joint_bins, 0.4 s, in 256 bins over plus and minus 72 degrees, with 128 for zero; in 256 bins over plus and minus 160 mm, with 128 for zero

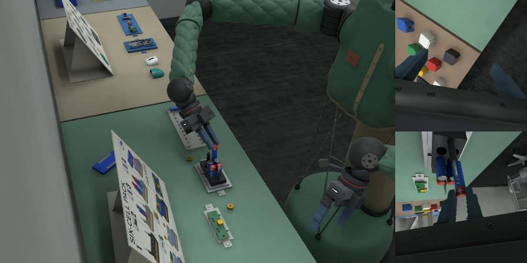R joints 91 38 -98 98 -49 58 113, 756 -3 905, -26 66 -70, -93 -36 0, 17. L joints 69 79 -61 124 70 -85 139, 677 468 974, 41 9 -91, -90 -6 -42, 110. Torso joints 574. Base. Camera 1331 958 1886, -36 -68 -64, -89 46 2

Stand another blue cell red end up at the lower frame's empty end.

126 128 127 128 127 127 127 0 128 128 128 128 128 128 128 255 128 128 128 128
